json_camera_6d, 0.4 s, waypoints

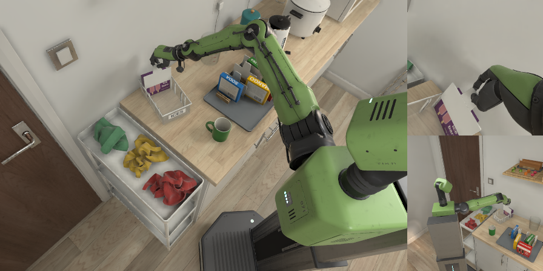R -197 -308 1165, -31 32 89, -84 -53 -10, 0, tips 18 50 118, 22 67 125, 2 55 122, -10 40 66. Base. Camera 1049, 10 -51 -85
{"arm": {"position": [-0.197, -0.308, 1.165], "rotation": [-0.440, 0.786, -0.435, -0.842, -0.529, -0.104], "gripper": 0.000, "thumb": [0.018, 0.050, 0.118], "index": [0.022, 0.067, 0.125], "middle": [0.002, 0.055, 0.122], "ring": [-0.010, 0.040, 0.066]}, "base": [0.000, 0.000, 0.000]}

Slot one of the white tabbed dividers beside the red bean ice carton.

{"arm": {"position": [-0.197, -0.303, 1.174], "rotation": [-0.440, 0.785, -0.435, -0.842, -0.529, -0.103], "gripper": 0.000, "thumb": [0.018, 0.057, 0.115], "index": [0.022, 0.065, 0.124], "middle": [0.003, 0.050, 0.119], "ring": [-0.010, 0.040, 0.066]}, "base": [0.000, 0.000, 0.000]}
